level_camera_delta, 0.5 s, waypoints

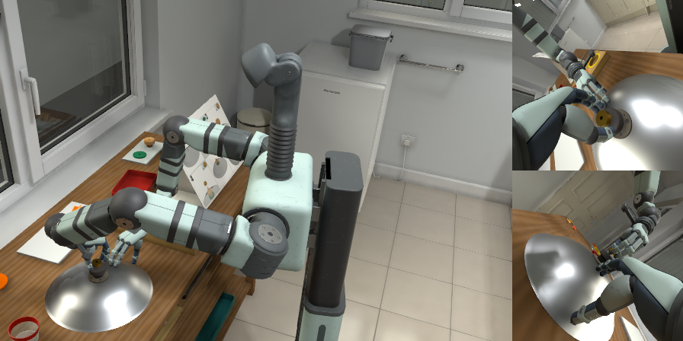R -319 1088 1237, -27 87 -42, -47 -50 -73, 80, tips 13 -7 104, 20 86 105, 5 86 106, -8 34 56. L -372 1016 1149, 0 100 0, -49 0 -87, 36, tips 12 -15 105, 20 -64 106, 6 -64 105, -8 -34 55. Base. Camera 1131, 4 51 86, 100 -7 0

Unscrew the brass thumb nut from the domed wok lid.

R502510502504500497486t500500500i500500500m500483500r500500500 L498501500500591499488t500493500i500508500m500506500r500500499 B501500500
